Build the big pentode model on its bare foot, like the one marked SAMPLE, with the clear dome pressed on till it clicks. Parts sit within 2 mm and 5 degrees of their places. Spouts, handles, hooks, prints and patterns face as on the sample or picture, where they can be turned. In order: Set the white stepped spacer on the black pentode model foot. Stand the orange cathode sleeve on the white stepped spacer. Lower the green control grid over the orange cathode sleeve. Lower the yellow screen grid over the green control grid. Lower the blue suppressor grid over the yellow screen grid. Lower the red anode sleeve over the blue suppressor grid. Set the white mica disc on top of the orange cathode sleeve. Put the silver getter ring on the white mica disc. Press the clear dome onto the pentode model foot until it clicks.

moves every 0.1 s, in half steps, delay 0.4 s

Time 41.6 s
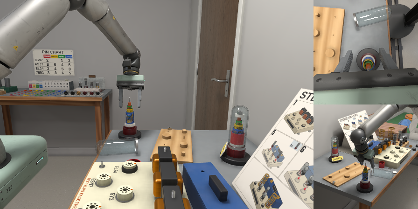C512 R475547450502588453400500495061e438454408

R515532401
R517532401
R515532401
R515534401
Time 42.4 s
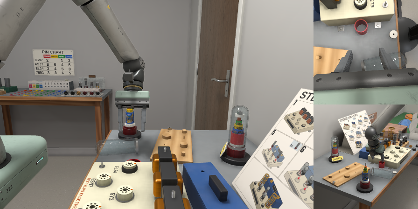C512 R483558405502588453400500495061e436443388

R506526471
R502514488
hold
hold
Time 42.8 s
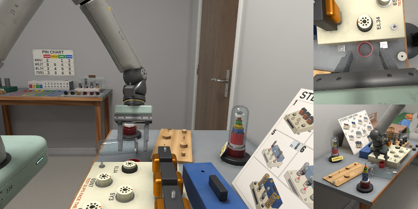C512 R486566387502588453400500495061e438443382

hold
R500516502
R502534502
R502534502
R500526500
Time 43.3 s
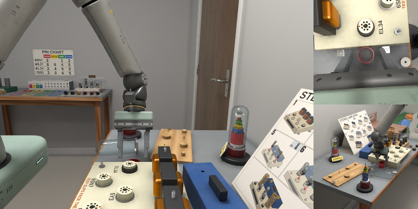C512 R486569385502588453400500495061e440444382

hold
R500504500
R500500500
R500500500500500500476
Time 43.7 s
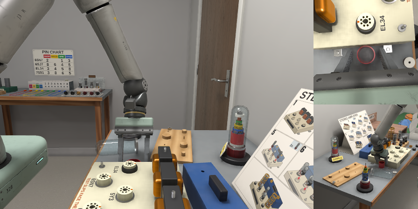C512 R486574385502588453400500495061e444447384

hold
hold
hold
R500492502
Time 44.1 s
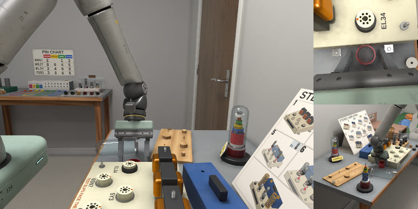C512 R486576385502588453400500495061e445448385

R501476506
R498456522500506500500
R493440546500514500500
R487434567500522500500
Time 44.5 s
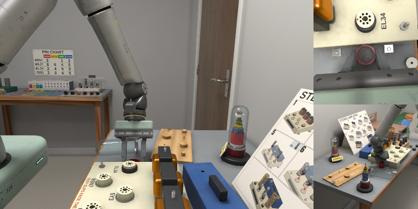C512 R486576385502588453400500495041e445448385

R484434583500528500500
R483438590500532500500
R484442595500534500500
R484446597500534502500
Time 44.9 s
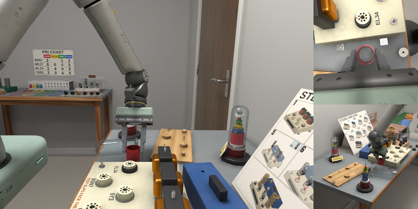C512 R485565392499588453400500502041e440445384

R482446596500534502500
R484446595500532500500
R484446595500532500500
R484446597500534500500
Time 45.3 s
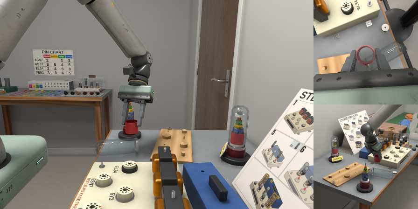C512 R481551413488588455404501527041e437444388

R484446597500534500500
R484450595502532500500
R485458591502530500500
R488474575500526500500
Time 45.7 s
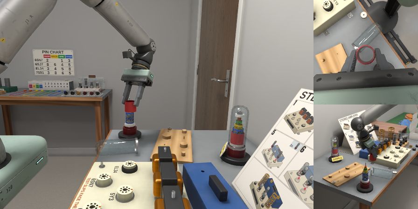C512 R477539434477588459413500550041e438447395

R493500548500518500500
R498512522
R499508508
R500502502500500500500
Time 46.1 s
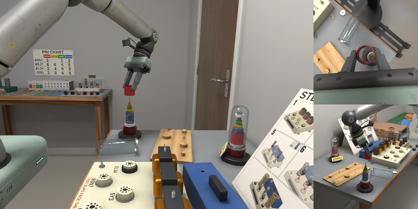C512 R474529454468588466428500569041e439453403

hold
hold
R500522500
R500544500
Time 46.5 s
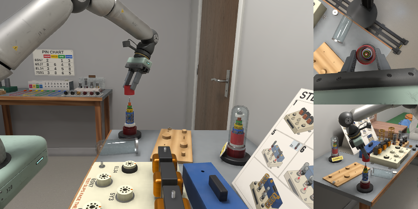C512 R473530459466588468432500573041e441456407

R500560500
R500568500
R502560500
R502548500
R500542500
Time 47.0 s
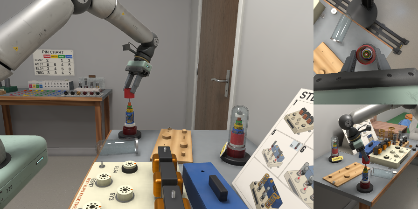C512 R473535459466588468432500573041e442457408

R500544500
R500548500
R500548502
R500538500
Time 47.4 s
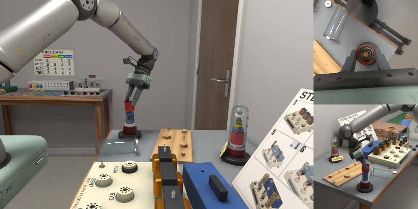C512 R473548459466588468432500573041e444461410

R500526500
hold
hold
R500500500
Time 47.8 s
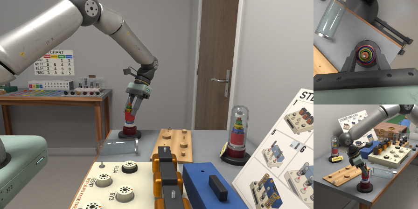C512 R473558459466588468432500573041e446465412

hold
R500500500500500500518
hold
hold
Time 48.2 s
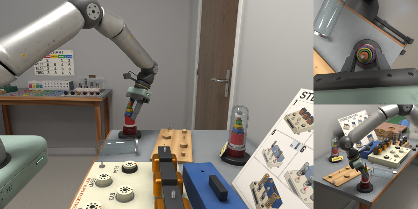C512 R473561459466588468432500573041e447466413

hold
R500496500
R500478500
R498456498
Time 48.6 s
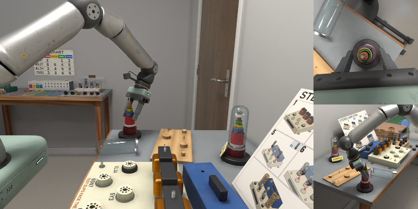C512 R473561459466588468432500573059e447466413

R496430487500502500500
R491418470500506500500
R484432442500510500500
R479458419500512500488
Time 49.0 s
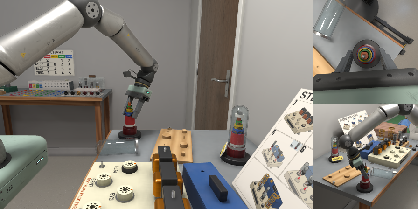C512 R473558459466588468432500573059e447465413

R477490406500514502500
R473514403500514502500
R474526401500514500500
R476528402500514500500
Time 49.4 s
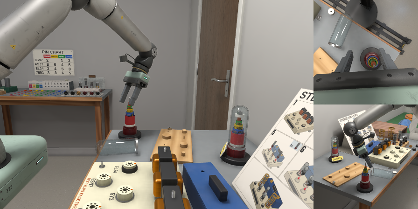C512 R470543450464589470436500577057e442455404

R475528404500514500500
R475530404500514500500
R475534406498514500500
R478540410498514502500
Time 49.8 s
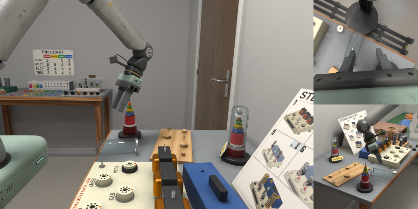C512 R465546428461589475445500583047e435444391

R479548419500512502500
R483558430500510500500
R487568449498508500500
R492574466
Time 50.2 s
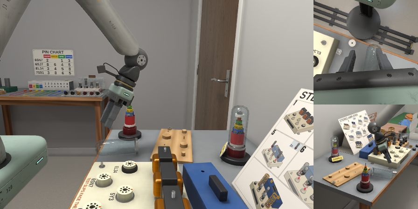C512 R460554407458588479454500589047e431439382

R497560483500502500500
R499540494
R500520500500500498500
hold
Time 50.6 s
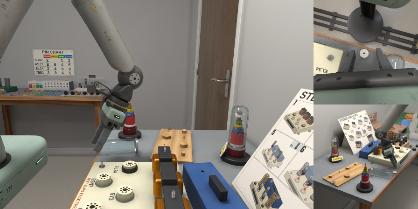C512 R456567393456588481461500592047e435440379

hold
hold
R500512500
R500526500
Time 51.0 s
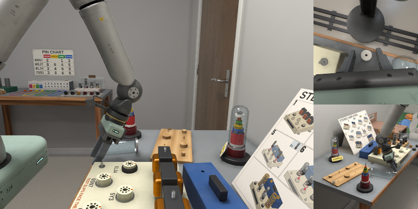C512 R456575392457588482461500592047e442445381

R502528500
R500520500
R500510500
hold
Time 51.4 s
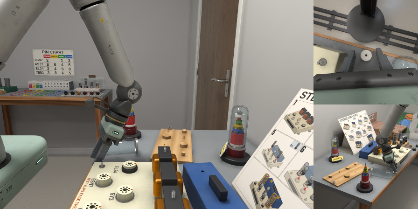C512 R456577392457588482461500592047e442445381

hold
R500500500500500500476
hold
hold
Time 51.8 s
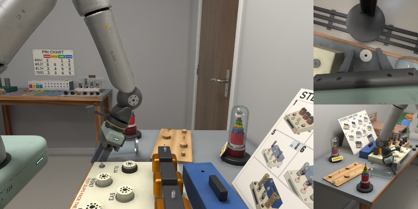C512 R456580392457588482461500592047e446448383

hold
R500496500
R500484500
R501466504500502500500
R505448525500510500500
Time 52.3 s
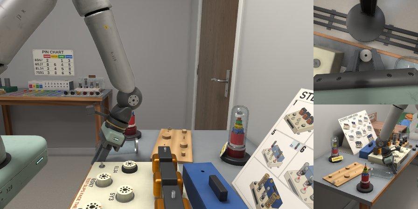C512 R456581392457588482461500592026e446448383

R511436551500518500500
R517434572500526500500
R521436583500530500500
R522440590500532500500
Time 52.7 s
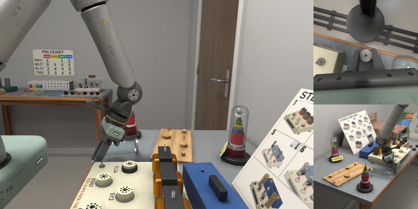C512 R456575393457588482463500593026e443446382

R521442592500534500500
R521444592502534502500
R521446592502534502500
R523446592500534500500
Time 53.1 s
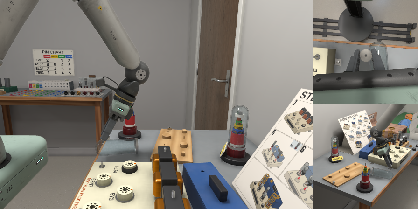C512 R460561409454589491482501598026e436442382

R523446592500534500500
R523446592502532500500
R523446592502532500500
R522452588500532500500
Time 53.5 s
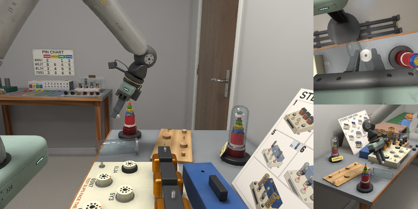C512 R465548430453588504508500600026e434441384

R520464579500530500500
R514488556502522498500
R509508530502512498500
R504510513
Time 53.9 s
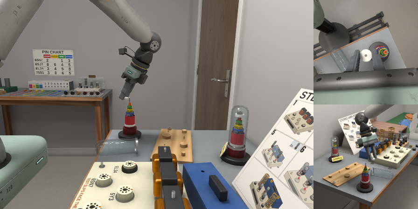C512 R470536450455588515533500594026e434443389

hold
hold
hold
R500510498
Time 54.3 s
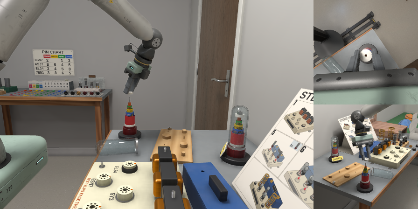C512 R472534461458588521546500589026e435445393

R500520498
R500522500
R500520500
R500518500
R500518500
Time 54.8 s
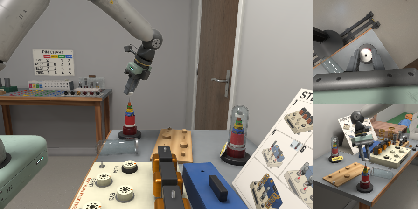C512 R472535461459588522546500589026e436445393

R500518500
R502516500
hold
R500502500
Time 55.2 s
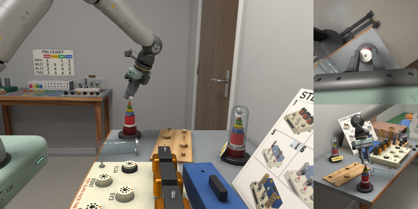C512 R472540461458588522546500589026e437446394

hold
hold
R500500500500500500520
hold
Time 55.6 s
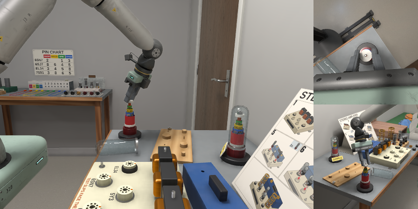C512 R472543461458588522546500589026e438447395

hold
hold
R506490499500502500500
R517474495
R539472499500510500500
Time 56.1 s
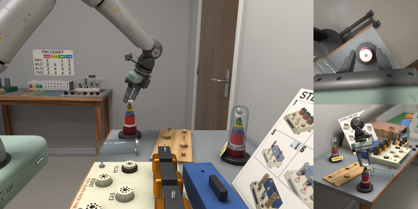C512 R472543461459588522546500589046e438447395

R567488511500522500500
R581516523500532502491
R579542533500536500500
R575558536500536500500
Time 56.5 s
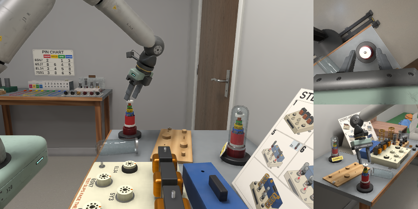C512 R475539460459588522547499588046e438447394

R572566538500538500500
R572570538500538498500
R570568538500536498500
R569568535500534498500
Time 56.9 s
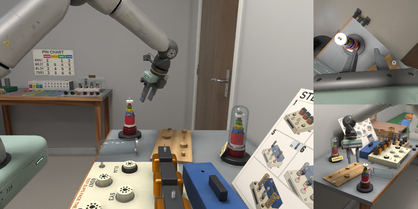C512 R492544466465588531567500574037e445454397

R561568534500532498500
R546560527502526500500
R530546516502516500500
R515528507500508498500
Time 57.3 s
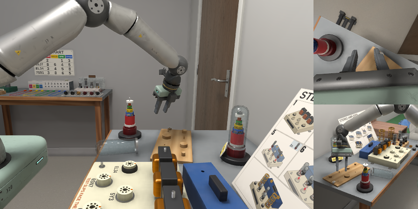C512 R508559474475588539585501553037e455466404

hold
hold
hold
R500514502
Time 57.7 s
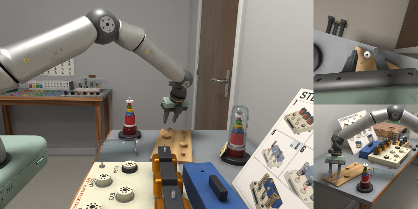C512 R517571479481588543592501539037e461477408

R500528502
R500530500
R500522500
R500512500
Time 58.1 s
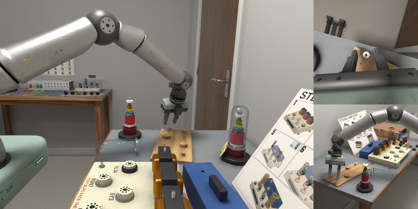C512 R517572479482588543592500538037e461478409

hold
hold
R500500500500500500476
hold
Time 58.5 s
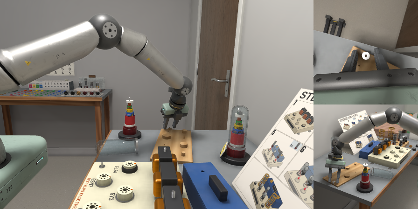C512 R517577480482588543592500538037e462481409

hold
hold
R500496500
R500474500
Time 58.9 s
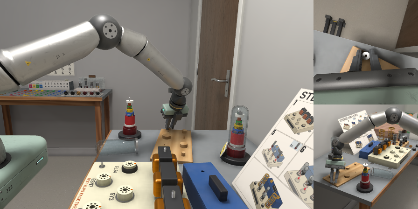C512 R517578479482588543592500538016e462481409

R496448497500498500500
R477430492500488500500
R452424483500478500500
R434422473500472500500
R423426467500466502500
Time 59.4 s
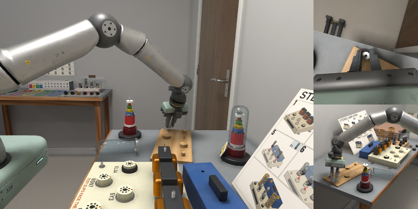C512 R517574479482588543592500539016e462480409

R417428466500462502500
R415430466500462502500
R413430465498460502500
R415432466498460502500
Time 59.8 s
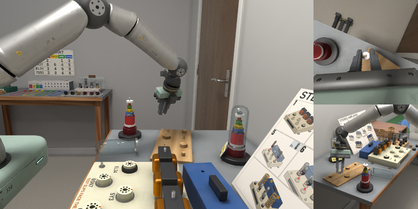C512 R506557475475588540584499554016e455467405

R417438466500462500500
R424450469500466500500
R447478478500476502500
R470504488500486502500
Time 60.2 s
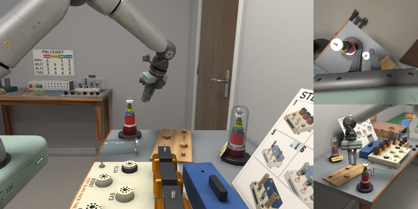C512 R487541467465588531565500576016e445454398

R487510493
R496502499500498500500
hold
hold
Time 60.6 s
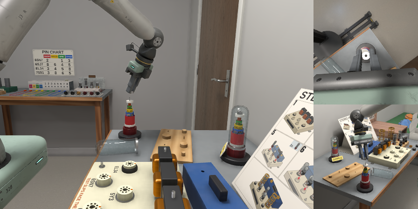C512 R473534461459588523548500588016e436445392

R500510500
R500520500
R500522500
R500520500
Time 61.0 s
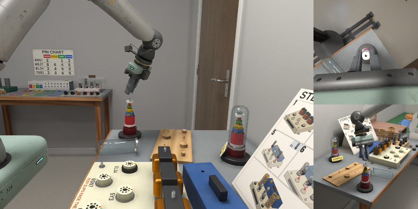C512 R472534461458588522546500589016e436445392

R500518500
R500516500
hold
R500502500
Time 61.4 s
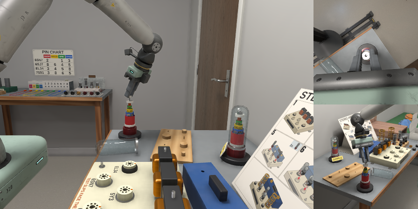C512 R472538461458588522546500589016e437446393

hold
hold
R500502500500500500519
hold
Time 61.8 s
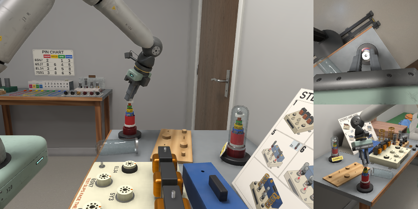C512 R472541461458588522546500589016e438447394

hold
hold
R505492493498498498500
R514480480499494496500
R513480464500488492500
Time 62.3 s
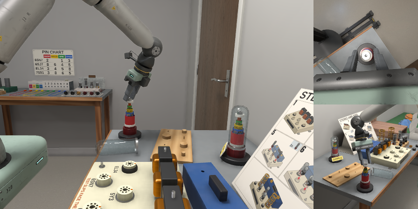C512 R472541461458588522546500589035e438447394

R504494446498480487500
R494508436497474481540
R488518433496472479540
R484524436496472479530
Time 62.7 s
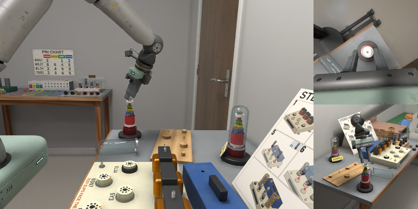C512 R474538458460589520543499590035e437446393

R481528437496472479500
R479530437496470479500
R479530439496470479500
R479534439496472479500
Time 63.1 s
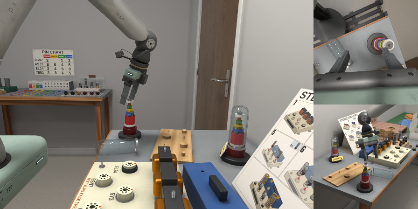C512 R473541444470595511524496597077e431441387

R479540439496472479500
R480548443497472481500
R481556448497476483500
R487554461497482485500
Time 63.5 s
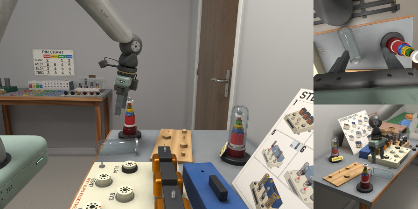C512 R468548430484599504501496600077e423436382

R494544480
R497528493500498498500
hold
R500502500
